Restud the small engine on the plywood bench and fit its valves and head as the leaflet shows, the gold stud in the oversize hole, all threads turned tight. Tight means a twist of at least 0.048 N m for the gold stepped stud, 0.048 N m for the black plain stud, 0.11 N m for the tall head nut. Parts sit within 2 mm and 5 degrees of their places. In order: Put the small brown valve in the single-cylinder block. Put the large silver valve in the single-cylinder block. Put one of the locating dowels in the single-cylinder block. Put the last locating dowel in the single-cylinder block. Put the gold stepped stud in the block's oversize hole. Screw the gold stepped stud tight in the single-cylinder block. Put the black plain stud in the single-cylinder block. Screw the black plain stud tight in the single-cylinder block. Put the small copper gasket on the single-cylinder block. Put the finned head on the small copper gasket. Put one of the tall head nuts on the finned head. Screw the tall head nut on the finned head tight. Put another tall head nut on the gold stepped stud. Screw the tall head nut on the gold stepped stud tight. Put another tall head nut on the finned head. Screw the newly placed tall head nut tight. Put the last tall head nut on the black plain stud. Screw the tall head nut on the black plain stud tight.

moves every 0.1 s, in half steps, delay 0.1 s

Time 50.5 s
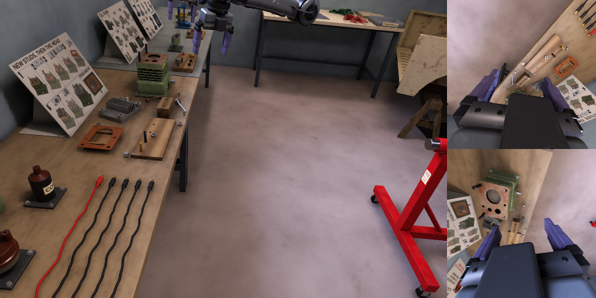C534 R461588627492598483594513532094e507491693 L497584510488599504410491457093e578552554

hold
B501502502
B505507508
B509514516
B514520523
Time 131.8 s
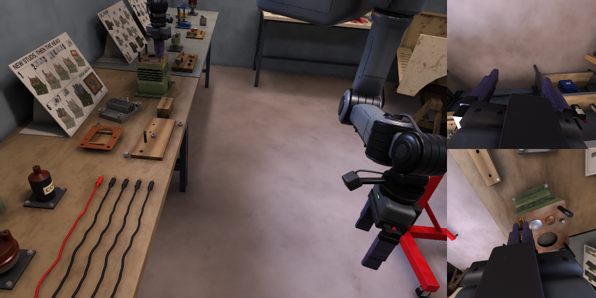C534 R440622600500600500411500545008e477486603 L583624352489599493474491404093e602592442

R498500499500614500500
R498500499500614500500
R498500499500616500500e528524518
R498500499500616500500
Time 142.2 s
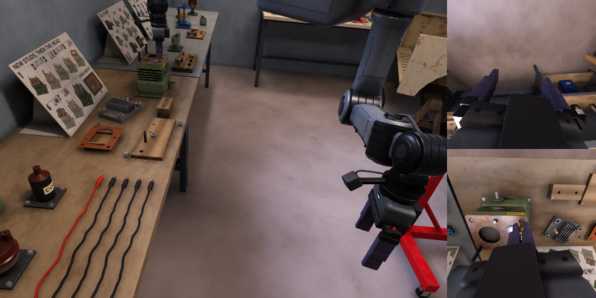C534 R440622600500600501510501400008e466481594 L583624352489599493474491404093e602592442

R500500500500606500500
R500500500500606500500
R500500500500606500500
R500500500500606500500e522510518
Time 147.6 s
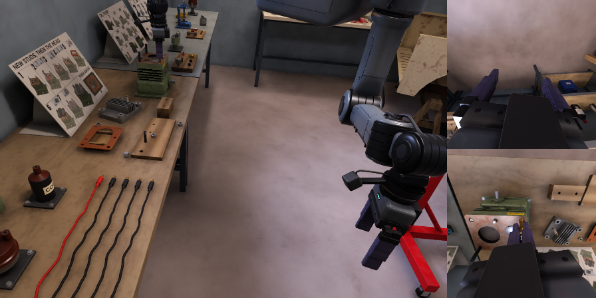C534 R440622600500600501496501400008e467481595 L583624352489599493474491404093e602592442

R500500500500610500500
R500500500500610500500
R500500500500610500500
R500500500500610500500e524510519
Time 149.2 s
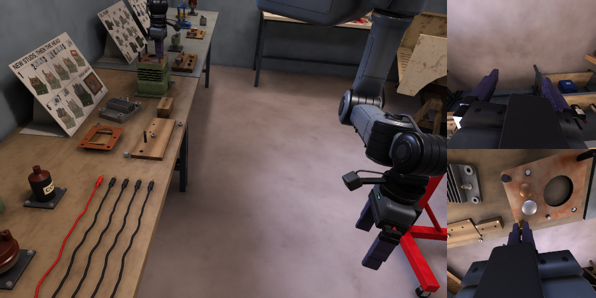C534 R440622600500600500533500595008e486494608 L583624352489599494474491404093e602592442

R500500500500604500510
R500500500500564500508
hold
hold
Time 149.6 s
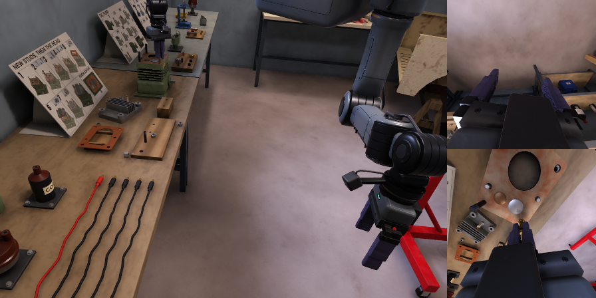C534 R440623600500600500580500559008e489497610 L583624352489599493474491404093e602593441

hold
hold
R500500500500492500500
R498500499500454500500
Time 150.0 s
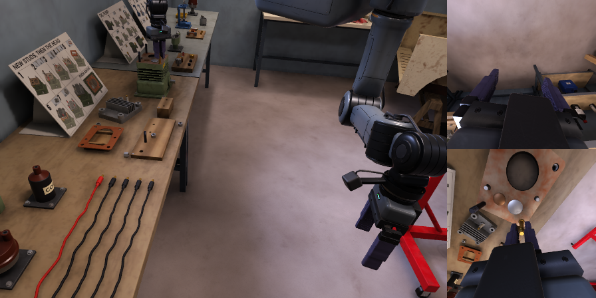C534 R440623600500600500580500560016e489497610 L583624352489599493474491404093e602593441

R498500499500414500500
R500498500500396500500e482480491
R502500501498392499500
R501500498498392499500
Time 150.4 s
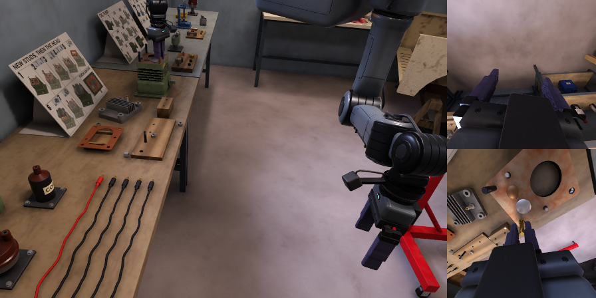C534 R440622600500600500527500596016e484492607 L582624352489599493474491404093e602592442

R500500500500392500500
R500500500499392502500
R500500500500392500500e482486489
R500500500500392500500
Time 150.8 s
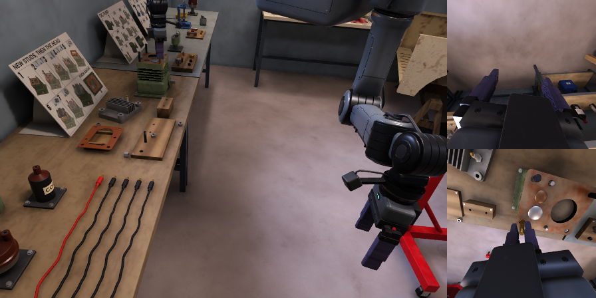C534 R440622600500600500446501584016e479488604 L582624352489599494474491404093e602592442

R498500499500392500500
R500500500500392500500
R500500500500394500500
R500500500500392500500
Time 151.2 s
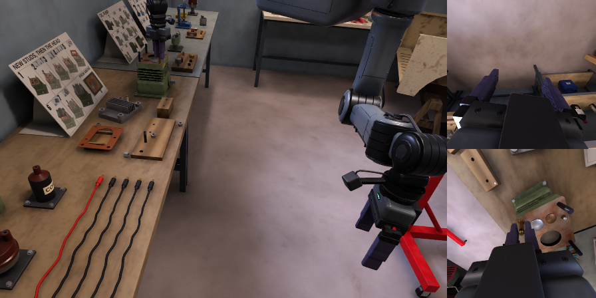C534 R440622600501600500401501516016e474485600 L582624352489599494474491404093e602592442

R500500500500392500500e485490488
R500500500499392502500
R499500502499392502500
R499500502500394500500
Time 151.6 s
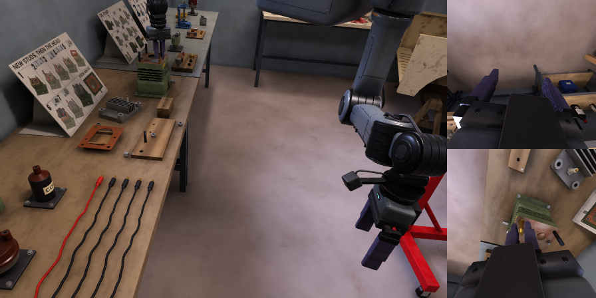C534 R440623600500600500422500437016e470483597 L583624352489599494474491404093e602592442

R500498500500394500500
R502500501500392500500e487494488
R500500500500400500484
R501500498500438500500
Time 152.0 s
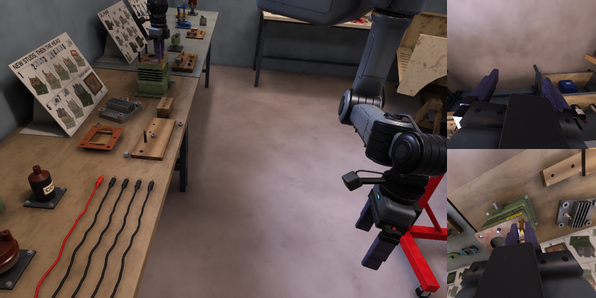C534 R440622600500600500493500400016e466481594 L583624352489599494474491404093e602592442

R501500498
R500500500500498500500
hold
hold
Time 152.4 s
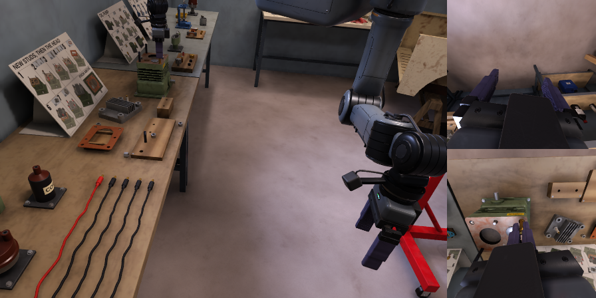C534 R440622600500600500511500401008e465481594 L583624352489599493474491404093e602592442

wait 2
R500500500500546500500
R500500500500590500500
R500500500500604500500
R500500500500606500500e520508518
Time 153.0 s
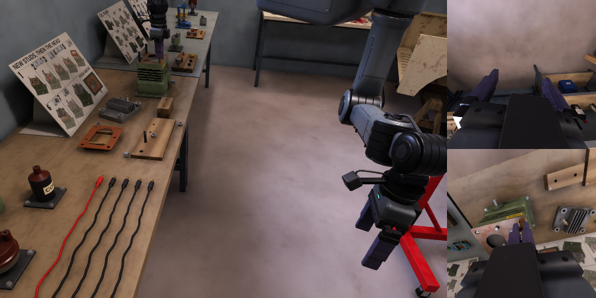C534 R440622600500600500467500406008e468482596 L583624352489599494474491404093e602592442

R500500500500606500500
R500500500500606500500
R500500500500606500500
R500500500500606500500e523512516
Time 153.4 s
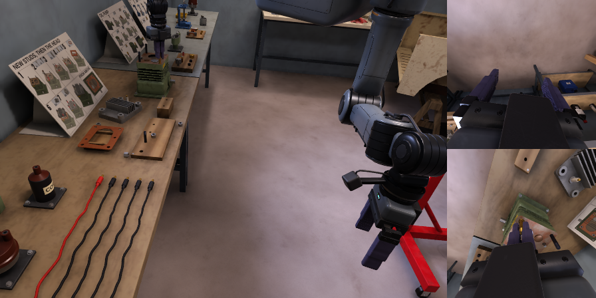C534 R440622600500600500408500460008e472484599 L582624352489599494474491404093e602592442

R500500500500606500500
R500500500500606500500
R500500500500606500500
R500500500500606500500e523516516
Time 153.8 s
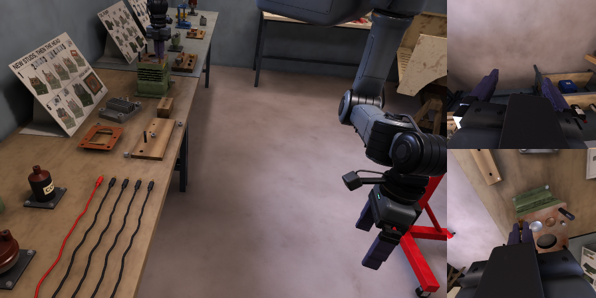C534 R440623600500600500408500540008e476486602 L583624352489599493474491404093e602592442

R500500500500606500500
R498500499500606500500
R498500499500606500500
R498500499500606500500e525520515
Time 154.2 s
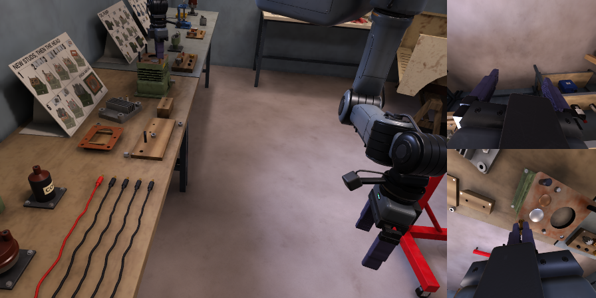C534 R440623600500600500467500594008e481490606 L583624352489599493474491404093e602592442

R500500500500606500500
R498500499500606500500
R498500499500606500500
R498500499499600502510e527526514
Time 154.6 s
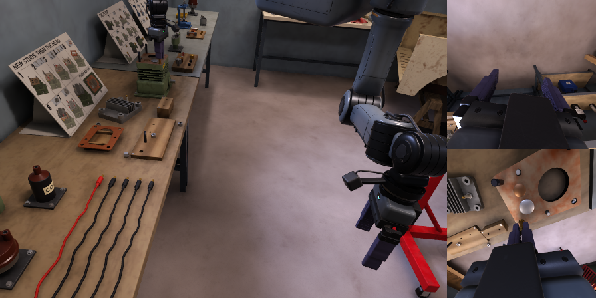C534 R440623600500600500547500588008e486495609 L583624352489599493474491404093e602592442

R500500500499560502508
R500500500500520500500
hold
hold
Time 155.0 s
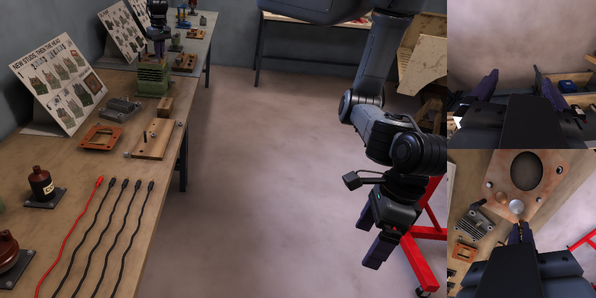C534 R440623600500600500576500565016e489497610 L582624352489599493474491404093e602592442

R500500500
R500500500500492500500
R500500500500452500500
R500500500500412500500
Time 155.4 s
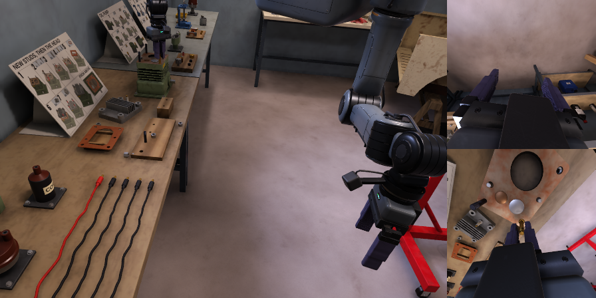C534 R440623600500600500571500571016e487496609 L583624352489599494474491404093e602592442

R500500500500396500500
R500500500500392500500e478480488
R500500500500392500500
R500500500500392500500
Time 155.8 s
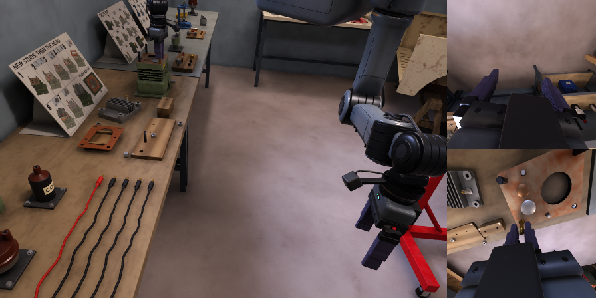C534 R440623600500600500498500600016e482491606 L583624352489599494474491404093e602592442

R499500498500392500500
R500500500500392500500
R500500500500392500500e484490490
R500500500500392500500
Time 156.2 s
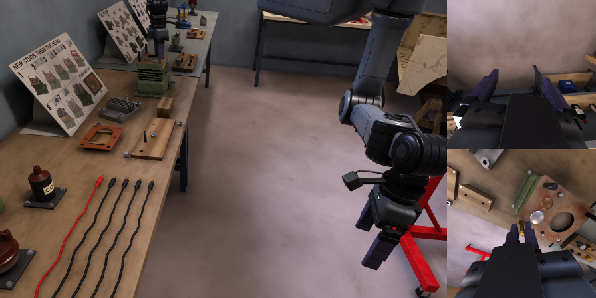C534 R440623600500600500425500566016e477487603 L583624352489599493474491404093e602592442

R500500500500394500500
R500500500500394500500
R500500500500392500500
R502500501500392500500
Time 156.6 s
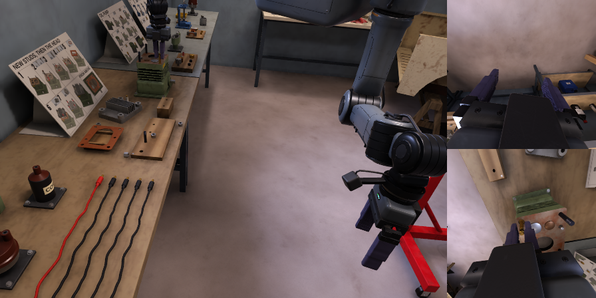C534 R440623600500600500401500488016e472484599 L583624352489599494474491404093e602592442

R500500500500392500500
R499498502500392500500e487492488
R499498502500392500500
R500500500500392500500
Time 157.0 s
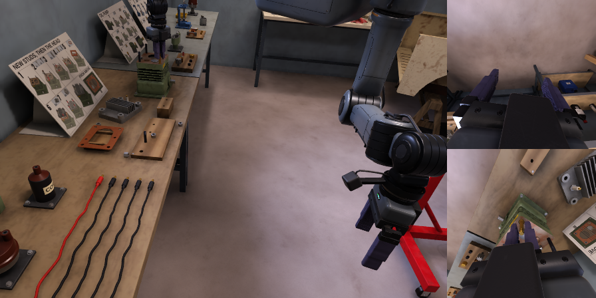C534 R440623600500600500442500418016e468482596 L583624352489599494474491404093e602592442

R501502498500392500500
R501500498500400500484
R500500500500440500500
R500500500500480500500
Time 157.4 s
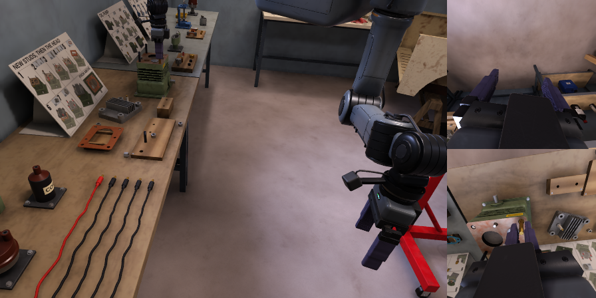C534 R440623600500600501515501401016e464481593 L583624352489599493474491404093e602592442

hold
R500500500
hold
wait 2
R500500500500546500500e513504512
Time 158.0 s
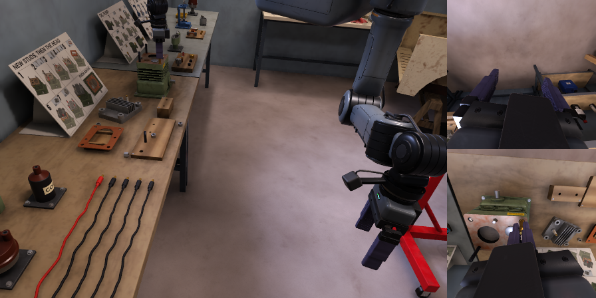C534 R440623600500600501518501402008e464481593 L583624352489599493474491404093e602592442

R500500500500590500500
R500500500500602500500
R500500500500604500500
R500500500500604500500
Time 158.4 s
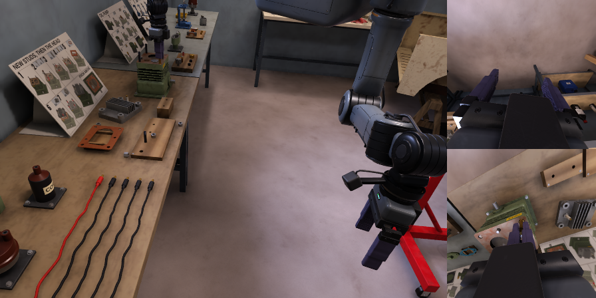C534 R440623600500600500456500410008e468483596 L583624352489599493474491404093e602592442

R500500500500604500500
R500500500500604500500e522510518
R500500500500604500500
R500500500500604500500
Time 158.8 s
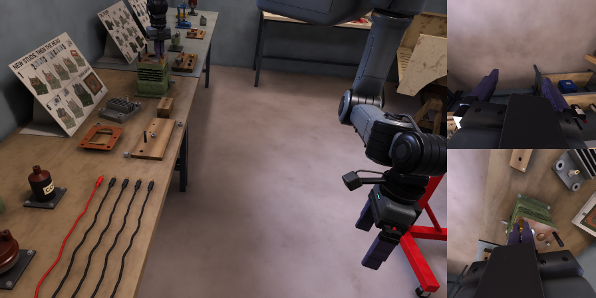C534 R440623600500600500404500470008e472485600 L583624352489599493474491404093e602592442

R500500500500604500500
R500500500500604500500
R500500500500600500500e524514517
R500500500500588500500
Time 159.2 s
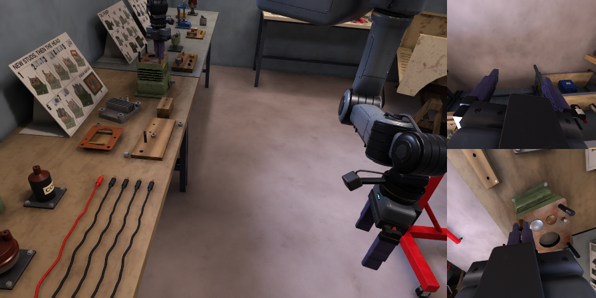C534 R440623600500600500412500548008e477487603 L583624352489599494474491404093e602592442

R498500499500576500500
R498500499500570500500
R500500500500568500500
R500500500500566500500
